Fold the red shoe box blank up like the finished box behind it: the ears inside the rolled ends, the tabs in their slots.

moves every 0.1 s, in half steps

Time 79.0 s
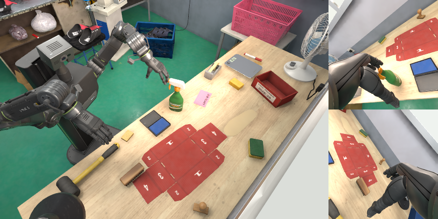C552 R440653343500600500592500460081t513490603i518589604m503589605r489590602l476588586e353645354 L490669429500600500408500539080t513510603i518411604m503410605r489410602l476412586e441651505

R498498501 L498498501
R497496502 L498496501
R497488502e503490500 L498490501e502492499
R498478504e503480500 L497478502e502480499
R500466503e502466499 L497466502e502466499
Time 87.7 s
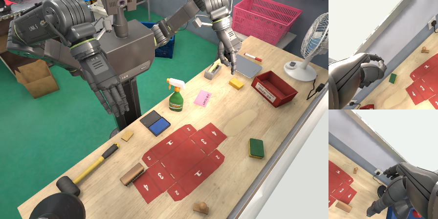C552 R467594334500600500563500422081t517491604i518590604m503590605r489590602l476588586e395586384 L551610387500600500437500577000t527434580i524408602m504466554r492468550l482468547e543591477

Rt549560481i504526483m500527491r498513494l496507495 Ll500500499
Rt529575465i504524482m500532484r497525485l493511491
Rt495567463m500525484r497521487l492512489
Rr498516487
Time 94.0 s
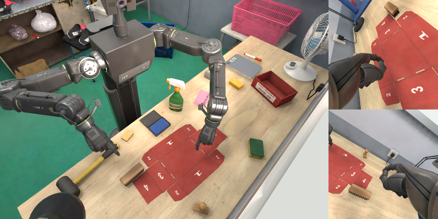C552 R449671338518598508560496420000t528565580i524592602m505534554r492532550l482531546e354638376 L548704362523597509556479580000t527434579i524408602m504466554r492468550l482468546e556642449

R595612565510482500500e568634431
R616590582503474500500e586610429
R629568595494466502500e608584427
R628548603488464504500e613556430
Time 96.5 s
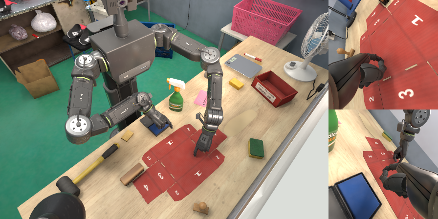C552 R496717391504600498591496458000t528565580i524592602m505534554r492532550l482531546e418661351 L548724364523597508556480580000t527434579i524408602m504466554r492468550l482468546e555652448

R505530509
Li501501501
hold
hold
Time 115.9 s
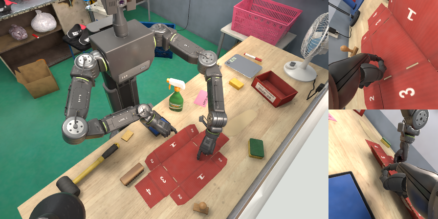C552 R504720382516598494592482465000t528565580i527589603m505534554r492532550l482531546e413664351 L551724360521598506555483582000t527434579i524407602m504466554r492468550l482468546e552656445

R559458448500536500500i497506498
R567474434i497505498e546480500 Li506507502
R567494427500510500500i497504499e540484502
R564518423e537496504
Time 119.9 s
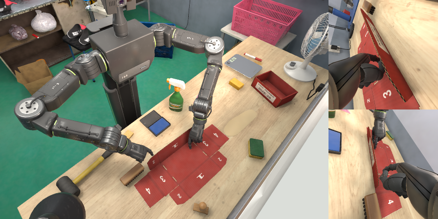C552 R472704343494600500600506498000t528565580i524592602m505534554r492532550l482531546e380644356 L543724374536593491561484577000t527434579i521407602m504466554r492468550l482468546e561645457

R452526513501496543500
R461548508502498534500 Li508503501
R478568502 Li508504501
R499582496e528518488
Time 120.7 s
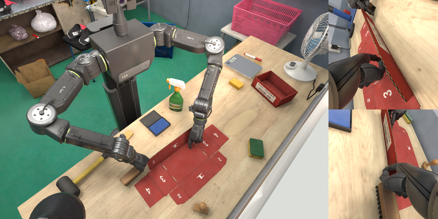C552 R470722340477597500597523502000t528565580i524592602m505534554r492532550l482531546e390647353 L543724374536593491561484578000t527434579i523407602m504466554r492468550l482468546e561645457

R551484432500484487500 Li510505501
R563480445500482487500
R577480465500482487500
R582484494500482487500
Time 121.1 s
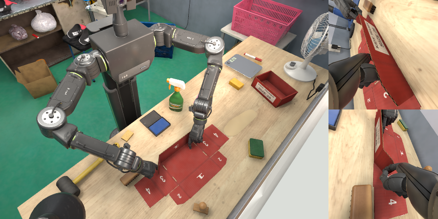C552 R481719331484599499598516512000t528565580i524592602m505534554r492532550l482531546e398649351 L543724374536593491561484578000t527434579i523408602m504466554r492468550l482468546e561645457

R581488522500482484500e555504492
R570496549500480484500 Li510505501
R553506567502480486500i500501499
R533512564503484488500
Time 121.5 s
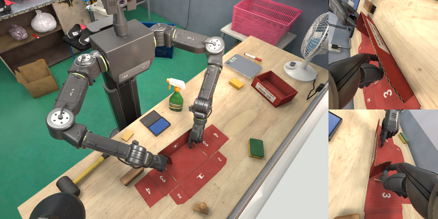C552 R493719339492600498597508524000t528565580i524591602m505534554r492532550l482531546e406650350 L543724374536593491561484578000t527434579i524407602m504466554r492468550l482468546e561645458

R516510543i500502499
R506492511503496490500
R501468482505498483500i500501500
R503450465504504476500
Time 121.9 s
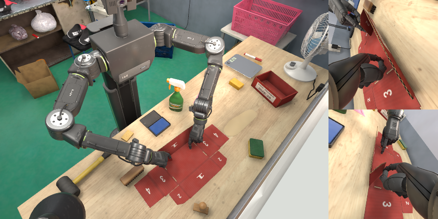C552 R494716341500600500596500526000t528565580i524593602m505534554r492532550l482531546e405651350 L543724374536593491561484578000t527434579i524407602m504466554r492468550l482468546e561645458

R510440458503512475500 Li510506501
R519440462500522477500
R528446470496530485500e494472499
R532452480493536491500i500499500e507454499 Li510506500
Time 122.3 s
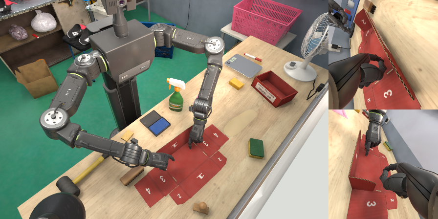C552 R498706335512599498598489513000t528565580i524593602m505534554r492532550l482531546e401650350 L543724374536593491561484578000t527434579i524408602m504466554r492468550l482468546e561645458

R537458486491540495500e519448498 Le490500485
R537462489490540497500
R537464491489540499500 Li510505501
R537466491489540499500 Li510504501
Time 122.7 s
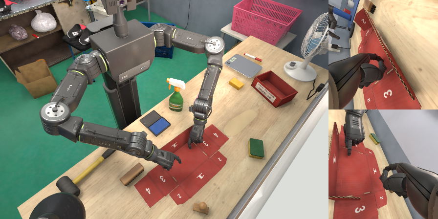C552 R504700332511599489599488491000t528565580i524592602m505534554r492532550l482531546e405641350 L543724374536593491561484578000t527434579i524407601m504466554r492468550l482468546e561644457

R537466491489540499500
R531472494492534499500 Li510505501
R519482495 Li510506502
hold
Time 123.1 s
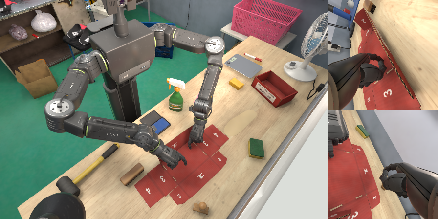C552 R509696331509598483596486474000t528565580i524592602m505534554r492532550l482531546e410637350 L543724374536593491561484578000t527434579i524407601m504466554r492468550l482468546e561644457

Li510507502
Li509508502
hold
Ri500501500
Rt504502500i500505498m500499504r500500501
Rt512508497i500515492m500503529r500498513l501498503 Li509508502
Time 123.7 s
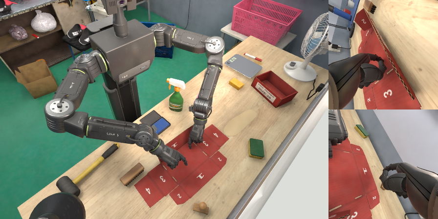C552 R509696331509598483596486474000t528565580i524593602m505534554r492532550l482531546e410637350 L543724374536593491561484578000t527434579i524407602m504466554r492468550l482468546e561644457

Rt517514492i499519488m499538551r498517544l498504526
Rt515517486i498519486m499588532r494563547l489534541
Rt508516483m499587506r494589518l485567526
Rt503510487i499507494r496573489l487567500
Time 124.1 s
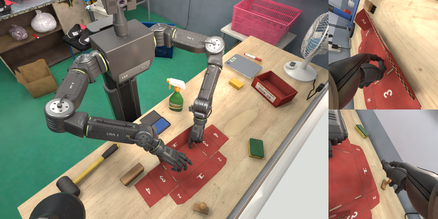C552 R509696331509598483596486474016t549583567i522615587m503608602r487586602l475562588e410637350 L543724374536593491561484578000t527434579i524408602m504466554r492468550l482468546e561644457

Rt499504494i500504495r499527488l493534490
Rt499500500i500496503m500504496r500505496l499509493
Rt502497503i499476511m501487507r501491506l500499500
Rt505495504i498459507m501464510r502474509l502488505
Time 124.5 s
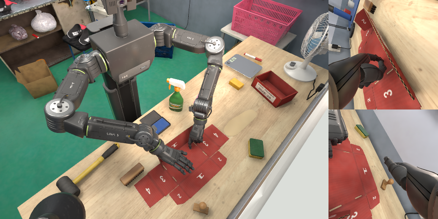C552 R509696331509598483596486474017t548586563i522611592m503621593r486614589l468597577e410637350 L543724374536593491561484578000t527434579i524408602m504466554r492468550l482468546e561644457

Rt506495503i498459498m501454503r503459504l504472505
Rt505496503i499474492m500463495r502462496l505468500
Rt503498501l503476495
Rt501498501m500493496
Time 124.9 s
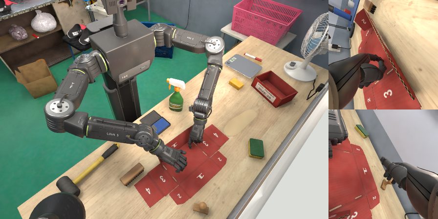C552 R509696331509598483596486474000t554581567i520568589m504573595r489569591l473563580e410637350 L543724374536593491561484578000t527434579i524408602m504466554r492468550l482468546e561644457

Rr500497498l501495498
R506504498500502500500i500495496m500494495r500494495l501494495
R534520488496512501500r500494495e548506500
R568538477492522503500t499501500i499495497m500495497r500495496l500496496e589514503 Li509508501
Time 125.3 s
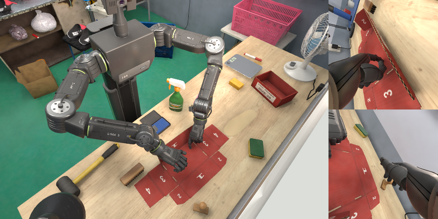C552 R510697330509598482595486472000t554580567i520564585m504566590r489562586l474555574e412637350 L543724374536593491561484578000t527434579i524408602m504466554r492468550l482468546e561644457

R593550469491530505500t500501500i499499501m500499501r500498501l500498500e620526510
R604554466488532504500i500497499m500497499r501497499l500498499e633534520
R604556466487532503500i500498500m500498500r501498500l500498500 Li509508502
R601558466487530503500i500498499m500497498r500497498l500498499 Li509509502
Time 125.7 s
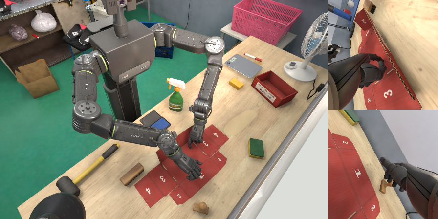C552 R524704325503597477590488458000t554581567i519561585m504564589r489559585l474553573e433642353 L543724373536593491561484578000t527434579i524408601m504466554r492468550l482468546e561644457

R592560468488528504500i500498499m500498500
R580564472490524503500t500499500m500498499r500498499l501498499
R558568480491518502500
R540570486493512501500m500499500
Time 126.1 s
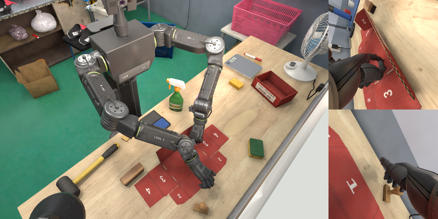C552 R540716319496596472582487445000t554581567i519559584m504561588r489557584l475550572e453653362 L543724374536593491561484578000t527434579i525408601m504466554r492468550l482468546e561644457

R521572491 Li508510503
R509568493
R502550496
hold
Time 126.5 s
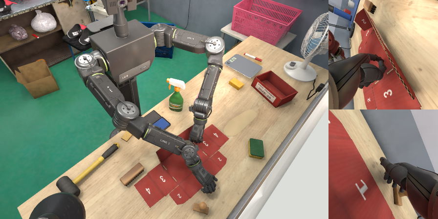C552 R543727318495595470581487443000t554580567i519559584m504561589r489556584l475550572e460662368 L543724374536593491561484578000t527434579i524407602m504466554r492468550l482468546e561644457

hold
hold
hold
R498512501
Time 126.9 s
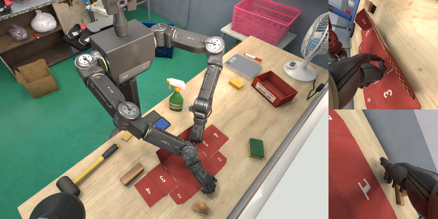C552 R543729318495595470581486443000t554580567i519559584m504561589r489556584l475550572e460663369 L543724374536593491561484578000t527434579i524407602m504466554r492468550l482468546e561644457

R498524501
R497528502
R498524504
R492516509
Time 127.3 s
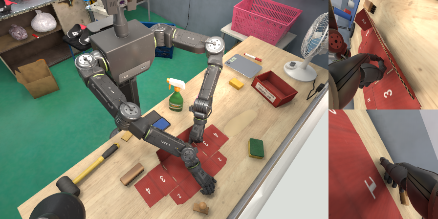C552 R543732318495595470581486443000t554580567i519559583m504561588r489556584l475550572e461666370 L543724374536593491561484578000t527434579i524407602m504466554r492468550l482468546e561644457

R487510516e487490487
R487510516 Li508510502
hold
R491506505
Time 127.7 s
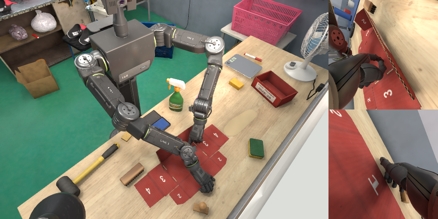C552 R542732320496595469581485443000t554580567i519560583m504562588r489556584l475550572e459664368 L543724374536593491561484578000t527434579i524408602m504466554r492468550l482468546e561644457

R492502503i500498501
R494500502
R497496502i500496500m500498501
R497492502
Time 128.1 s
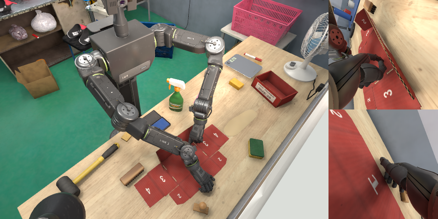C552 R542732320495595470581486443000t554580567i519561585m504561589r489556584l475550572e459663368 L543724374536593491561484578000t527434579i524407602m504466554r492468550l482468546e561644457

R497486502500500500500i500495499m500500499
R495480504i500495498m500501499 Li507510502
R495478504i500495497
R494476505
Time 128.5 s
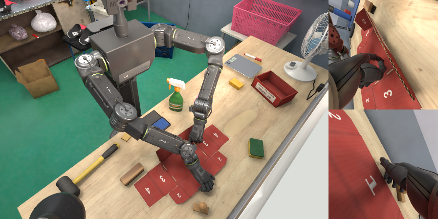C552 R541729320495595470580486442000t554580567i519560585m504561588r489556584l475550572e458661366 L543724374536593491561484578000t527434579i524408602m504466554r492468550l482468546e561644457

R493474508i500494496 Li507511503
R492474509 Li507510503
R492474512
R490472513i499494496
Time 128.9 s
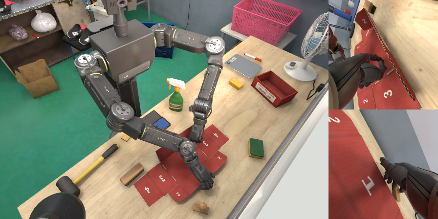C552 R540724321495595469580486442000t554580567i519560584m504561588r489556584l475550572e455658364 L543724374536593491561484578000t527434579i525408602m504466554r492468550l482468546e561644457

R490476516
R492484512i500494496
hold
R497498505i500494497
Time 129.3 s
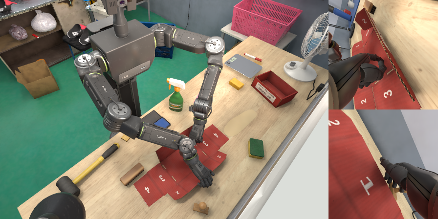C552 R539721322495595470580486442000t554580567i519559582m504561588r489556584l475550572e453655362 L543724374536593491561484578000t527434579i525408602m504466554r492468550l482468546e561644457

Ri500494498 Li506510503
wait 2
Li506509502
R503502498500498497500i501497500m500502501r500502501l499502501 Li506508502
R512502483504498492500i501497501
